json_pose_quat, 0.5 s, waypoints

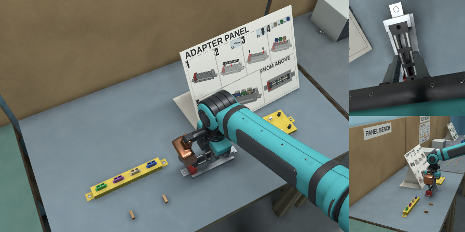R 557 117 51, 0 0 -100, -99 -13 0, 28. Camera 124 390 965, 54 -20 -82, -34 -94 0
{"arm": {"position": [0.557, 0.117, 0.051], "rotation": [0.001, -0.750, 0.661, 0.001], "gripper": 0.028}}

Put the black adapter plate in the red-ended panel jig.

{"arm": {"position": [0.557, 0.118, 0.048], "rotation": [0.001, -0.752, 0.659, 0.000], "gripper": 0.043}}
